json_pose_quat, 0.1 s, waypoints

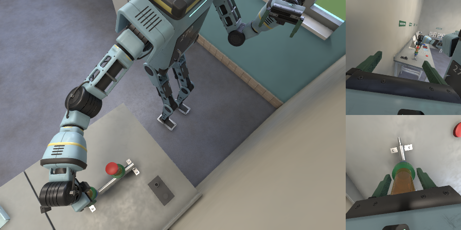R 177 -827 137, 0 0 -100, -99 16 0, 70. L 412 81 432, 7 -100 -7, -99 -6 -9, 110. Base. Camera 443 -631 941, -23 33 -92, 80 60 1
{"right": {"position": [0.177, -0.827, 0.137], "rotation": [0.001, 0.647, -0.763, 0.002], "gripper": 0.070}, "left": {"position": [0.412, 0.081, 0.432], "rotation": [0.443, 0.511, -0.523, 0.519], "gripper": 0.110}, "base": [0.000, 0.000, 0.000]}

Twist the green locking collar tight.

{"right": {"position": [0.177, -0.827, 0.138], "rotation": [0.000, 0.915, -0.404, 0.001]}, "left": {"position": [0.413, 0.082, 0.432]}}
